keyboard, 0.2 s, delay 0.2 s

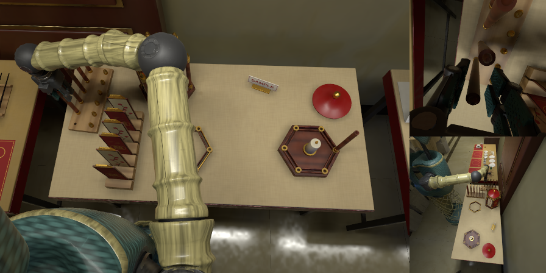R -539 1067 562, 0 100 1, 99 0 -13, 36. Base. Camera 1252, -1 94 34, 100 1 0

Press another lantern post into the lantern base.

> x36
